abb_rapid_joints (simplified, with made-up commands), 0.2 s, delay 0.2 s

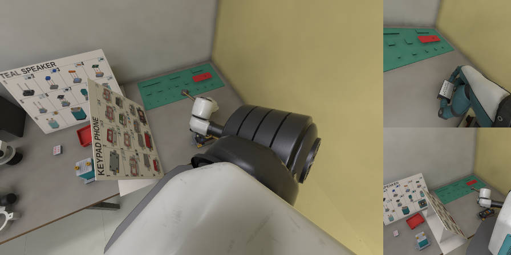R joints -26 33 117 -9 -85 109, 289 -451 38, 23 2 -97, 4 -100 -1, 32, tips 16 15 109, 16 78 108, 7 44 64, -10 42 57, -22 41 52. Torso joints 448. Base. Head -50 60. Camera 32 -56 684, 32 -38 -87, -76 -64 0
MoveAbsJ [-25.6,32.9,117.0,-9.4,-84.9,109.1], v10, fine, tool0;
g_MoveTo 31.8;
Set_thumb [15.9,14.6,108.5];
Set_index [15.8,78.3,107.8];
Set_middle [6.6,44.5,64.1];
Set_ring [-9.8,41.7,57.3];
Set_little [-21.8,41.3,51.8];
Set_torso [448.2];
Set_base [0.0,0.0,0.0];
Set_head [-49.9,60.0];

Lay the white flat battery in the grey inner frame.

MoveAbsJ [-29.3,20.2,123.1,-20.5,-98.1,117.8], v300, fine, tool0;
g_MoveTo 16.2;
Set_thumb [15.8,19.5,107.7];
Set_index [17.0,73.7,106.4];
Set_middle [6.6,44.6,64.1];
Set_ring [-9.9,41.9,57.2];
Set_little [-21.2,40.5,52.3];
Set_head [-49.9,59.9];
